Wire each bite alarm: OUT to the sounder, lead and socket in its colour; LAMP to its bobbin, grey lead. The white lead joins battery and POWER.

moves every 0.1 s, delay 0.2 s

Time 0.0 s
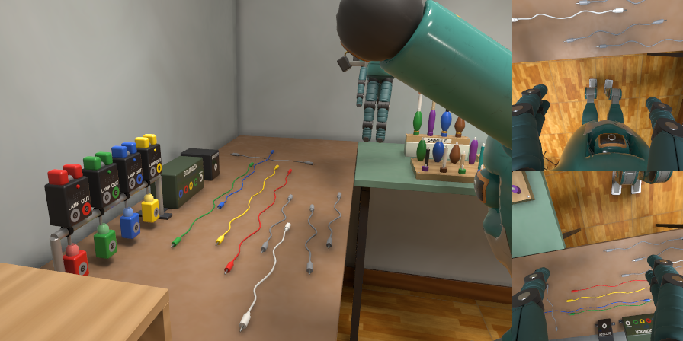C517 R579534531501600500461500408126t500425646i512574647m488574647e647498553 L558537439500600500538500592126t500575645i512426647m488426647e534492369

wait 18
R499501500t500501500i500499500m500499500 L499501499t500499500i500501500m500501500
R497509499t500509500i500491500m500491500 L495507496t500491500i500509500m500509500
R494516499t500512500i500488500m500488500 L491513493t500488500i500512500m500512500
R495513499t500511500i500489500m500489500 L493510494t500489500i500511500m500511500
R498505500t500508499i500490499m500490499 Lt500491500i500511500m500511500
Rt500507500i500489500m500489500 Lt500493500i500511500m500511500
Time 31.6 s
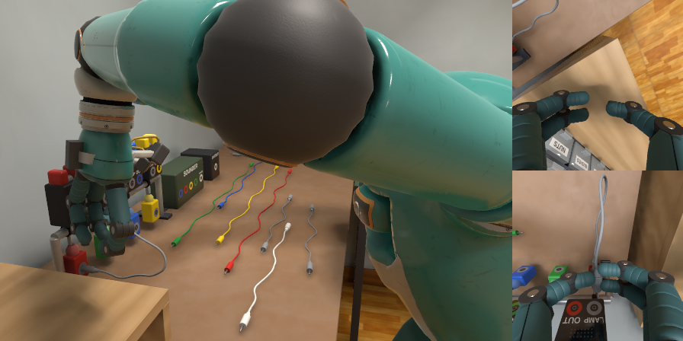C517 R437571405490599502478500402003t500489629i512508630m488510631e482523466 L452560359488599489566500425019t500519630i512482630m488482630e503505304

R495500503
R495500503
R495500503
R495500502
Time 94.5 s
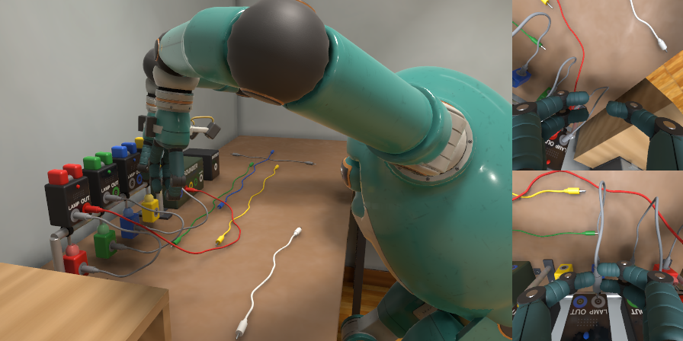C517 R450569449491600503478501402003t500489629i512507630m488509631e495519510 L462561406487599493546500411020t500519630i512482631m488482630e505502344

L502510495499489500500
R500500500 L501504498500496500500
hold
L500500500500500500500
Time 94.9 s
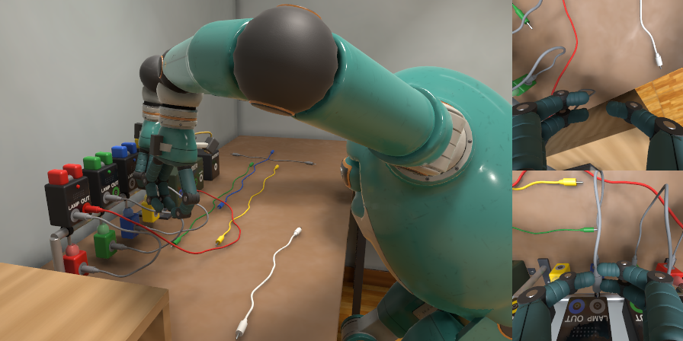C517 R448572450490599503478500402003t500488629i512507630m488509631e495521510 L464567402488599489566500425020t500519630i512482631m488482630e506504342

hold
R498499500500500499500
R496498501500501499500
R494498501500501499500
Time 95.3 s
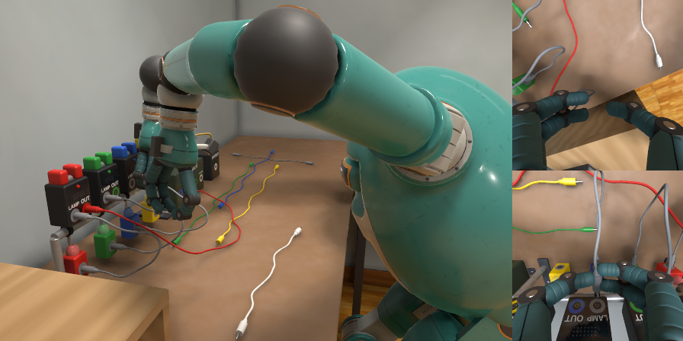C517 R447572450490599502478500402003t500488629i512507630m488509631e495521510 L464567402488599489566500425020t500519630i512482631m488482630e506504342

R494499501500501499500
R494500501
R494501502
R495501502
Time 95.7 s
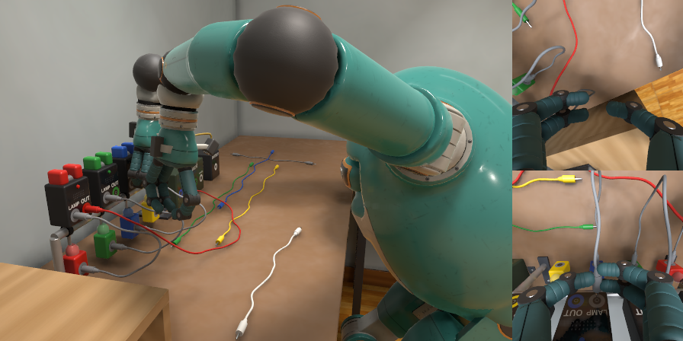C517 R445571450492600502477500403003t500488629i512507630m488509631e495521508 L464567402488599489566500425020t500519630i512482631m488482630e506504342

R495501502
R495501501
R494500501
R494499502
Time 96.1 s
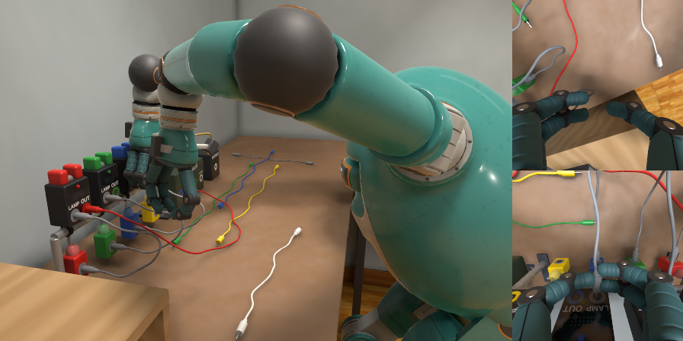C517 R443572451492600503477501403003t500488629i512507630m488509631e495521507 L464567402488599489566500425020t500519630i512482631m488482630e506504342

R493499502t500517489i500487492m500485491
R493499502t500519487i500486491m500484490
R492499503t500521485i500484490m500482488
R491499503t500521483i500483489m500481487
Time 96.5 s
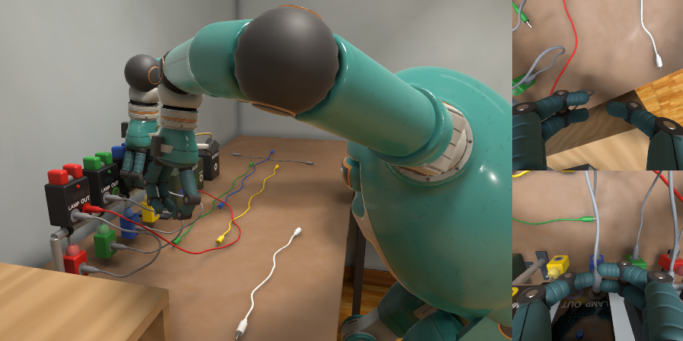C517 R441572451492600503477501403003t500488629i512507630m488509631e495521505 L464567402488599489566500425020t500519630i512482631m488482630e506504342

R490499503
R490499503
R492499503
R491499503
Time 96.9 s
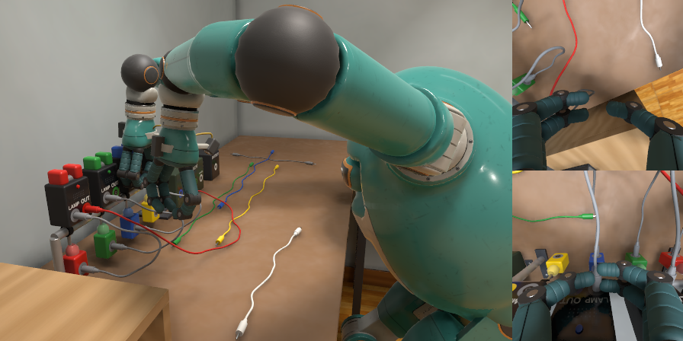C517 R440572452493600503477501403002t500488629i512507630m488509631e495521504 L465567402488599489566500425020t500519630i512482631m488482630e506504342

hold
hold
R496499502500500500500t500520484i500484490m500482488 L499501505500499500500
R499500500t500512491i500492495m500491493 L501502509500498500500
R500500500t500500498i500504499m500502498 L503503512500497500500
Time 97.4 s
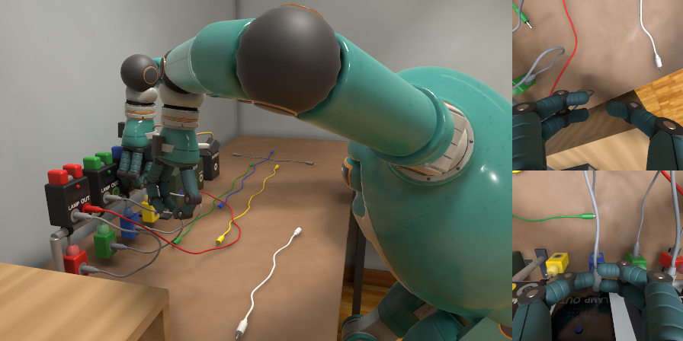C517 R440572452492600503477501403002t500488630i512507630m488509631e495521503 L465567402488599489566500425020t500519630i512482631m488482630e506504342

Rt500493500i500510501m500508500 L504503514500497500500e493495511
Rt500492501i500511501m500509500 L506503517500496499500
R500498500t500493501m500508500 L507503520500495499500
R506489499t500497500i500503500m500504500 L507503521500495500500
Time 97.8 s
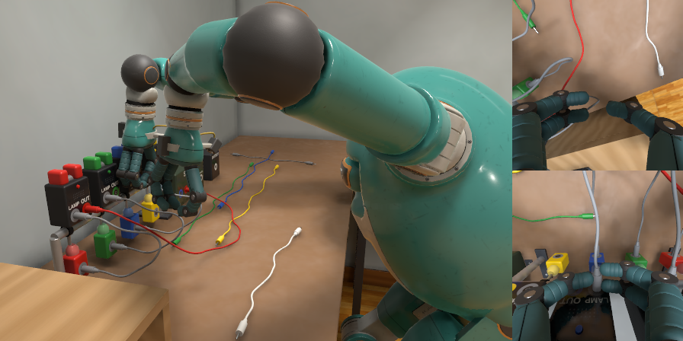C517 R440572452492600503477501403010t500485629i512513630m488513630e495521504 L466568408488599489569500428020t500519630i512482631m488482630e503503345

R512479502500501500500m500501500e501485509 L507503522500495500500
R520481517500506500500t500501500 L508503523500495500500
R525489535500511500500m500499500 L508504523500495500500
R527500546500513500500 L508504524500495499500
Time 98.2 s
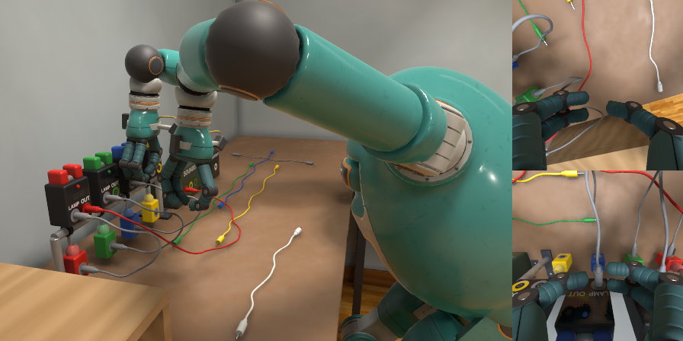C517 R443566452492600503476501403020t500480629i512518631m488518631e496519506 L469569417489599488575500434020t500519630i512482631m488482630e499501352

R527503548500514500500 L507503524501494499500
R527506548500514500500e511502554 L507503523501494500500
R526506548500514500500e516500551 L507503522500495500500
R526506548500514500500e519499548 L508503523500495500500e492496523
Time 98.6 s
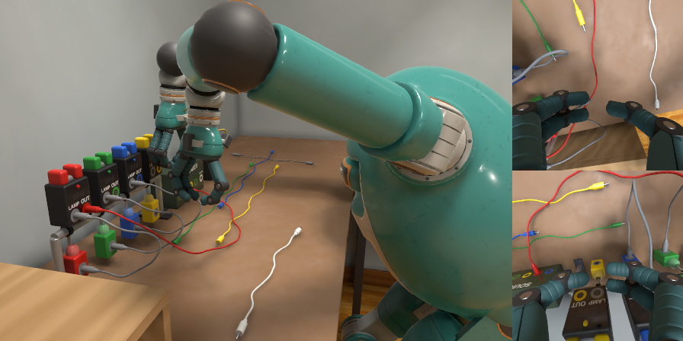C517 R455565471492600504457500410019t500481630i512518630m488517630e498518528 L473571427491599487580500440020t500519630i512482631m488482630e494500361

R526506548501514499500 L508504523500495500500e493495523
R526505547501514500500 L507503523500494500500
R526507548500514500500 L507504523500494500500
R526506548500514500500 L507503523501495500500
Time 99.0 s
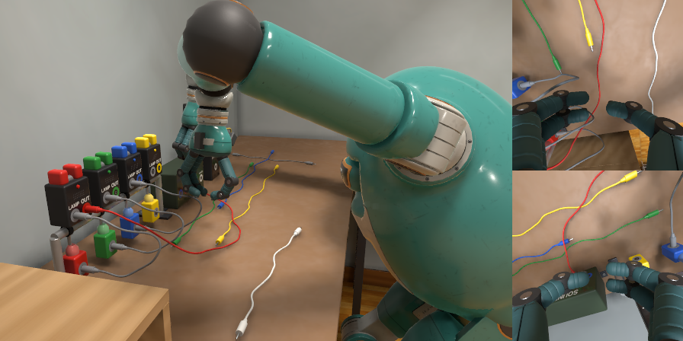C517 R466568492492599507440501420019t500481630i512518630m488517630e506518550 L476573437491599486584500446020t500519630i512482631m488482630e490499371

R526505548501514500500 L508503523501495500500
R526505547501514500500 L508503523500495500500
R526506547501514500500e541495533 L508504523500495499500
R525506548501514500500 L507504523500494499500
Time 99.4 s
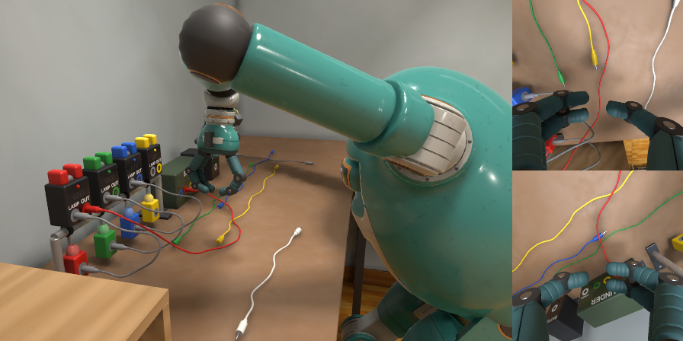C517 R478570512492599509424500435019t500481630i512518630m488517630e520518568 L479574447492599486589500454020t500519630i512482631m488482630e488499380

R525506548500514500500 L507503523500494500500
R526506548500514500500 L507503523500495500500
R526505548501514500500 L508503523500495500500e500499524
R526505547501514500500 L508504523500495500500e501499524
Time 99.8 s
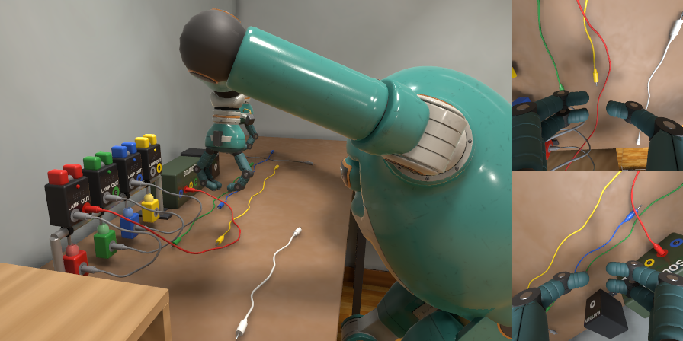C517 R489573533494599511412500452019t500481630i512518630m488517630e539517581 L482575457494599485592500461020t500519630i512482631m488482630e486500391

R525506547501514500500 L507503523500495500500e501500523
R525506548501514500500 L507503523501494500500
R525505548501515500500 L507503523501494500500
R526505548501514500500 L508504522500495500500
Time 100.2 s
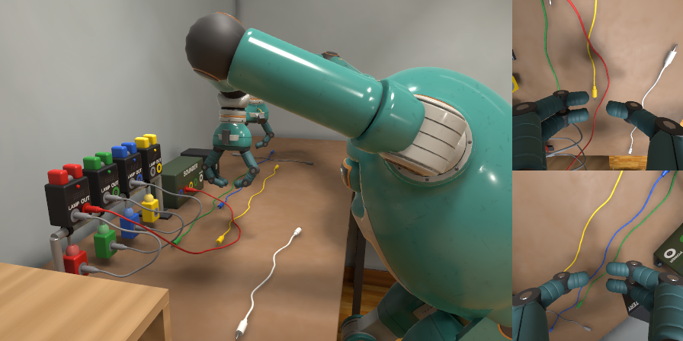C517 R500575553496599513404500471019t500481630i512518630m488517630e561514588 L486577466495599484595500468020t500519630i512482631m488482630e486500402

R526505548501514500500 L508503522500495500500
R526506548501514500500e539493495 L507503523500495500500
R525506548501514500500 L506504523500495500500
R524505548501514500500 L507504522500495500500
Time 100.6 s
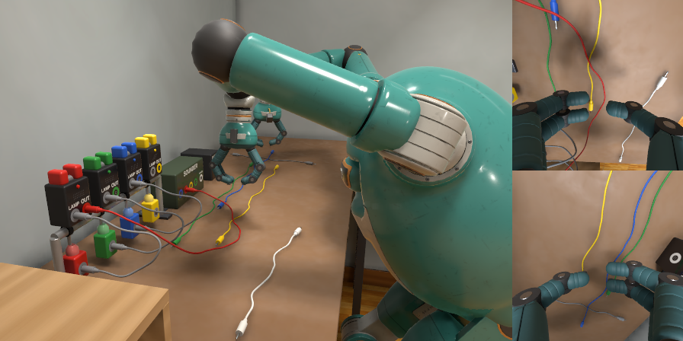C517 R512577573499599515400500492019t500481630i512518630m488517630e581509588 L489578476496599484597500476020t500519630i512482631m488482630e487501411

R523505544501513500500 L507503520500495500500
R515503527501508500500 L504502513
R506501509 L501501505501499500500
L500500500
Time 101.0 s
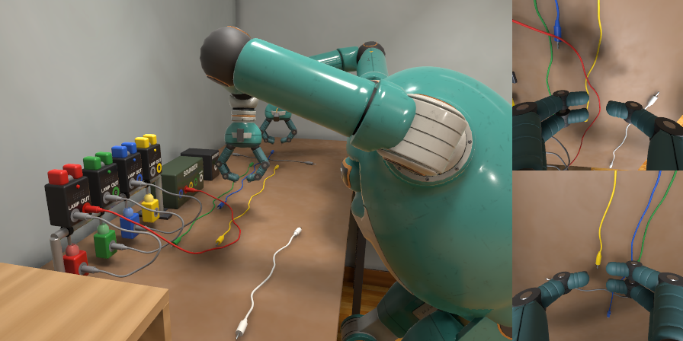C517 R522579592502599516401500512019t500481630i512518630m488517630e594506585 L492580485497599484599500483020t500519630i512482631m488482630e489504421

R499500499
hold
hold
B500499499
B499495498
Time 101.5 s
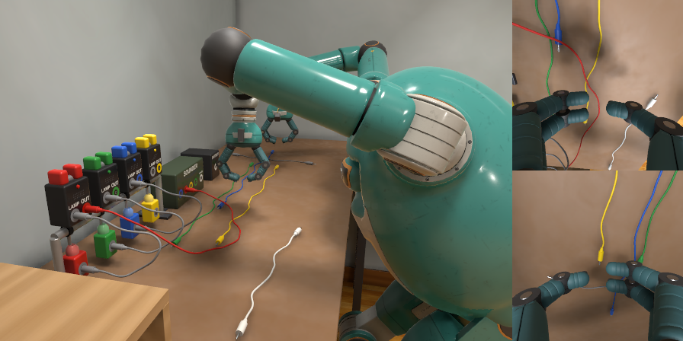C517 R523579593502599516401500512019t500481630i512518630m488517630e595506584 L492580485497599484599500483020t500519630i512482631m488482630e489504422

B498489495
B498483492
B498478489
B497473488
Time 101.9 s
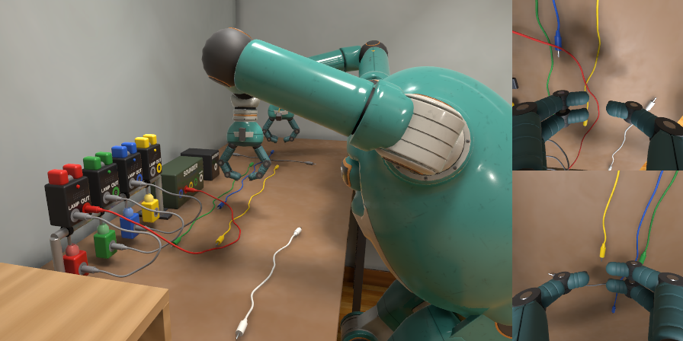C517 R525579596502599516401500513019t500481630i512518630m488517630e597506586 L493580489497599485598500482020t500519630i512482631m488482630e489504424

B497470486
B496467485
B496465483
B496464483
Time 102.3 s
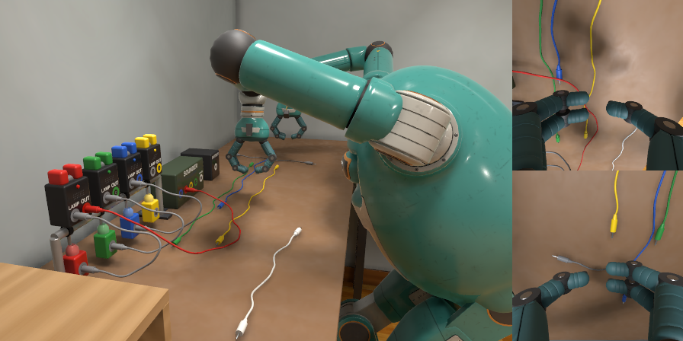C517 R534579610503599516401500517019t500481630i512518630m488517630e604506596 L498580504497599485598500479020t500519630i512482631m488482630e491504439

B496464483
B495464484
B496466484
B496469485
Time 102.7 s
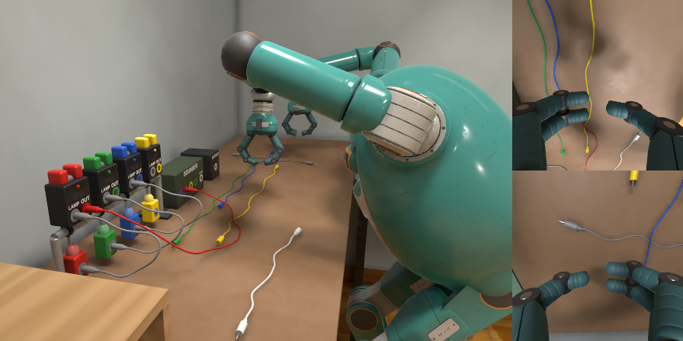C517 R546579628504599516402500522019t500481630i512518630m488517630e615506611 L505580524496599485596500474020t500519630i512482631m488482630e495504459

B497473487
B498478490
B498483492
B498488494
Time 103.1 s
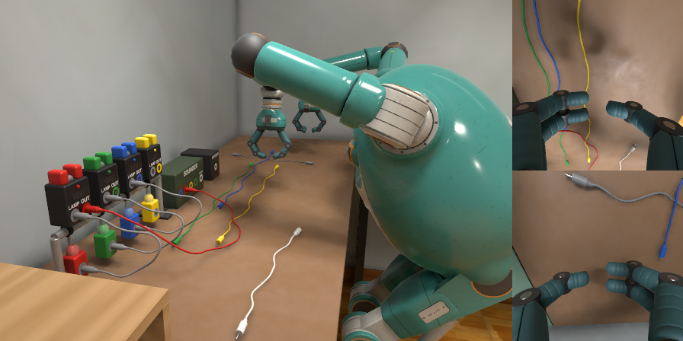C517 R557579643504599516403500526019t500481630i512518630m488517630e626506623 L511580541495599485595500470020t500519630i512482631m488482630e499504476

B499493497
hold
hold
hold
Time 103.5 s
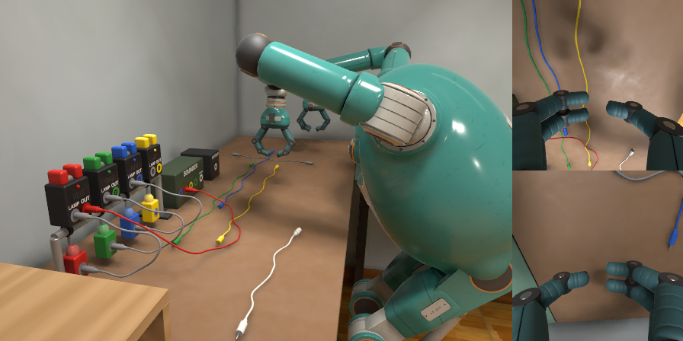C517 R561579648504599516404500527019t500481630i512518630m488517630e631506627 L514580546495599485595500468020t500519630i512482631m488482630e501504483

hold
hold
hold
hold
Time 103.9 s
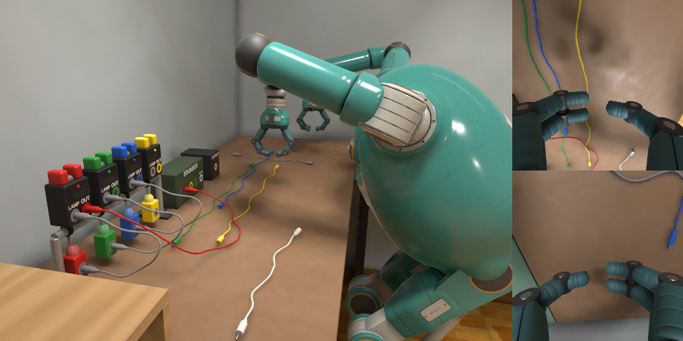C517 R561579647505599516404500527019t500481630i512518630m488517630e630506627 L514580546495599485595500468020t500519630i512482631m488482630e501504483

R481505506 L489505503
R462511513 L478511507
R451515517 L470515509
R450515518 L468516509
R450514517 L469515509
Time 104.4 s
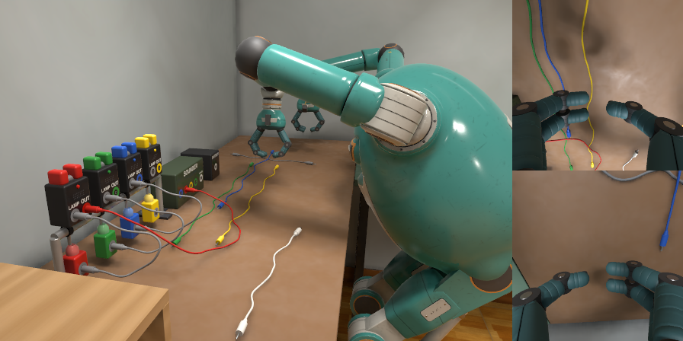C517 R553581650505599516404500527019t500481630i512518630m488517630e623508631 L510582547495599485595500468020t500519630i512482631m488482630e500506484

R450514517500500501500 L471514508
R456513515 L475512507e501511506
R465510512 L480509506e502508507
R481505507 L489504503e501504503
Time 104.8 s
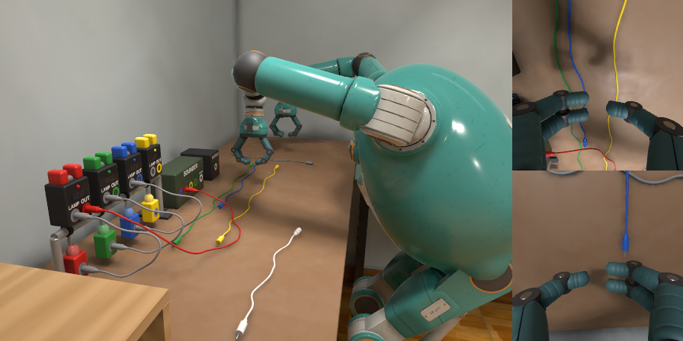C517 R532588658505599515404501528019t500481630i512518630m488517630e601516637 L497588551495599485595500468020t500519630i512482631m488482630e499514487

R494501502 L497501501e500502501
R500500500 Le500500500
L501501500
R500502499
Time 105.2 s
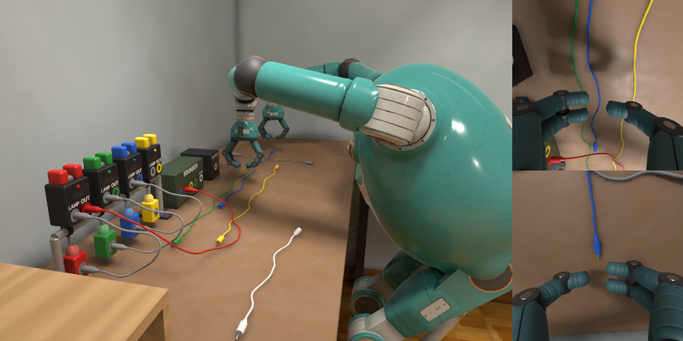C517 R522591661505599515404500528019t500481630i512518630m488517630e592520638 L491591553495599485595500468020t500519630i512482631m488482630e500516488

R498511494500498500500
R496520488500496500500
R496524487501496500500
R497523490501497500500
